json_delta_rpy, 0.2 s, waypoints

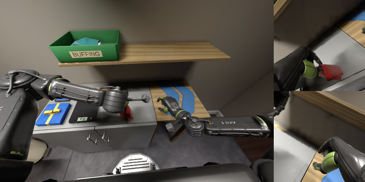R 404 -171 900, 50 30 -81, 82 12 55, 19, tips 15 23 124, 15 71 125, 6 44 74, -10 40 66, -21 39 60. L 381 32 955, 2 0 -100, -100 0 -2, 0, tips 15 -40 122, 17 -56 123, 7 -45 63, -11 -43 56, -22 -42 51. Base. Camera 101 -8 1380, 67 -5 -74, -8 -100 0

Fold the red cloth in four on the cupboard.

{"right": {"position": {"x": -0.1, "y": 0.0, "z": 0.2}, "thumb": {"thumb_x": -0.1, "thumb_y": 0.1, "thumb_z": 0.0}, "index": {"index_x": -0.1, "index_y": -0.2, "index_z": 0.0}, "middle": {"middle_x": -0.1, "middle_y": 0.0, "middle_z": 0.1}, "ring": {"ring_x": 0.0, "ring_y": -0.1, "ring_z": -0.6}, "little": {"little_x": 0.6, "little_y": 0.2, "little_z": -0.3}}, "left": {"position": {"x": -24.9, "y": -3.5, "z": -3.0}, "rotation": {"roll": 0.2, "pitch": 4.3, "yaw": 0.0}, "thumb": {"thumb_x": 1.0, "thumb_y": -4.2, "thumb_z": -1.6}, "index": {"index_x": 0.7, "index_y": 5.0, "index_z": -1.9}, "middle": {"middle_x": -0.1, "middle_y": 0.2, "middle_z": 0.2}, "ring": {"ring_x": -0.2, "ring_y": -0.1, "ring_z": -0.3}, "little": {"little_x": 0.4, "little_y": 0.0, "little_z": 0.0}}, "base": {"forward": 0.0, "left": 0.1, "turn_left": 0.0}}
